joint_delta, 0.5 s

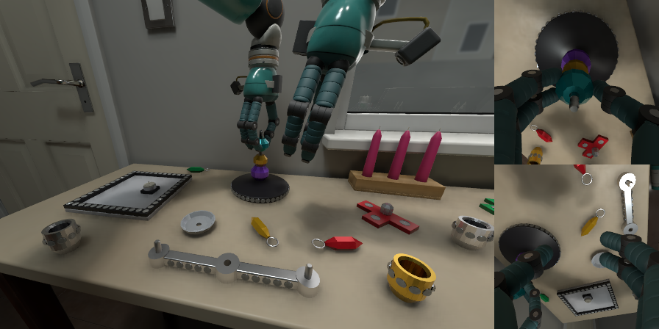R joints 114 54 -74 116 96 -77 -76, 432 -21 151, 5 19 -98, -96 28 1, 47, tips 0 -33 145, 12 31 146, -12 31 146. L joints 130 40 -107 75 -63 72 24, 573 52 118, -2 0 -100, 86 -51 -1, 28, tips 0 23 145, 12 -22 146, -12 -24 147. Torso joints 396. Base. Head 10 20. Camera 189 16 203, 93 16 -34, 17 -98 0

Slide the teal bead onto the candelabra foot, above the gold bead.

R500500500500500500500499t500500501i500500500m500500500 L491496498498495492501509t500505500i500495500m500495500 B500500500
